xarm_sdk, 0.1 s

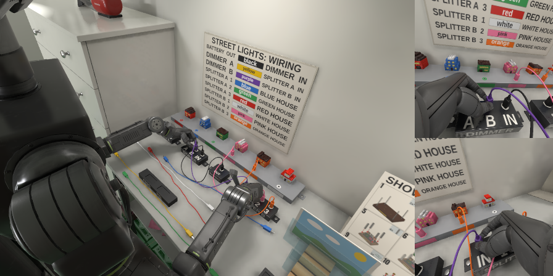R 566 -88 50, 32 69 -65, 89 -46 -5, 1, tips 13 29 104, 15 47 105, 6 38 53, -9 36 48, -19 35 42. L 522 207 48, 26 -69 -68, -93 -36 1, 0, tips 15 -31 104, 13 -49 105, 5 -38 52, -8 -36 47, -19 -35 42. Base. Camera 101 -437 701, 48 63 -62, 82 -57 5
right.set_servo_cartesian([565.6, -88.2, 49.8, -175.7, -49.1, 59.3])
right.set_gripper_position(7)
right.move_thumb(12.8, 28.9, 103.9)
right.move_index(14.6, 46.6, 105.5)
right.move_middle(5.7, 37.9, 52.9)
right.move_ring(-9.0, 35.7, 47.5)
right.move_little(-18.8, 35.1, 42.5)
left.set_servo_cartesian([521.9, 207.3, 48.2, 178.9, -47.5, -68.2])
left.set_gripper_position(0)
left.move_thumb(15.2, -30.6, 104.1)
left.move_index(13.3, -48.5, 105.4)
left.move_middle(5.3, -38.0, 52.5)
left.move_ring(-8.1, -35.7, 47.4)
left.move_little(-18.7, -35.0, 42.4)
base.move(0.0, 0.0, 0.0)

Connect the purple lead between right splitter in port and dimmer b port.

right.set_servo_cartesian([565.2, -87.1, 39.0, -175.0, -48.5, 58.8])
right.set_gripper_position(0)
right.move_thumb(16.1, 59.1, 88.8)
right.move_index(19.7, 16.1, 87.1)
right.move_middle(5.2, 37.9, 53.0)
right.move_ring(-8.3, 35.6, 47.0)
right.move_little(-18.5, 35.1, 42.3)
left.set_servo_cartesian([520.8, 205.8, 38.8, 177.9, -47.2, -67.7])
left.move_thumb(18.4, -59.9, 88.6)
left.move_index(20.3, -18.4, 88.4)
left.move_middle(5.3, -38.0, 52.3)
left.move_ring(-8.2, -34.9, 47.2)
left.move_little(-18.5, -35.0, 42.3)
base.move(-0.2, 0.1, 0.0)
